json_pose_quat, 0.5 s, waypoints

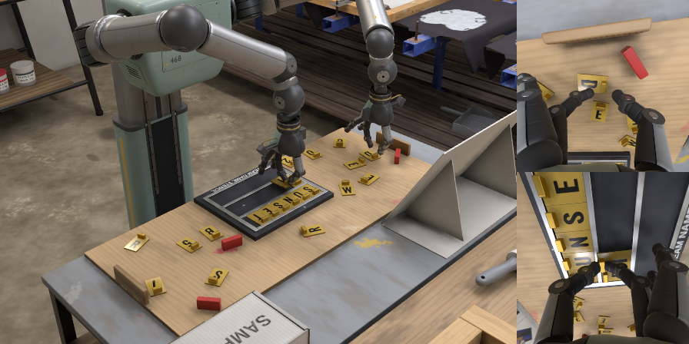R 469 34 66, -3 0 -100, -100 0 3, 3, tips 0 -12 144, 23 78 145, 0 8 146, -23 78 145. L 505 348 55, -4 2 -100, 98 -19 -5, 26, tips 0 23 145, 23 -98 133, 0 -21 146, -23 -102 129. Base. Camera 1558 -1018 987, -65 57 -51, 67 74 -3
{"right": {"position": [0.469, 0.034, 0.066], "rotation": [0.010, 0.706, -0.708, -0.013], "gripper": 0.003, "thumb": [0.000, -0.012, 0.144], "index": [0.023, 0.078, 0.145], "middle": [0.000, 0.008, 0.146], "ring": [-0.023, 0.078, 0.145]}, "left": {"position": [0.505, 0.348, 0.055], "rotation": [0.022, -0.770, -0.637, 0.010], "gripper": 0.026, "thumb": [0.000, 0.023, 0.145], "index": [0.023, -0.098, 0.133], "middle": [0.000, -0.021, 0.146], "ring": [-0.023, -0.102, 0.129]}, "base": [0.000, 0.000, 0.000]}

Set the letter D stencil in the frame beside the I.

{"right": {"position": [0.465, 0.035, 0.057], "rotation": [-0.002, 0.706, -0.708, 0.010], "gripper": 0.000, "thumb": [0.000, 0.006, 0.134], "middle": [0.000, -0.021, 0.128]}, "left": {"position": [0.505, 0.348, 0.038], "rotation": [0.023, -0.770, -0.637, 0.017], "gripper": 0.014, "thumb": [0.000, 0.016, 0.145], "index": [0.023, -0.102, 0.129], "middle": [0.000, -0.014, 0.147]}}
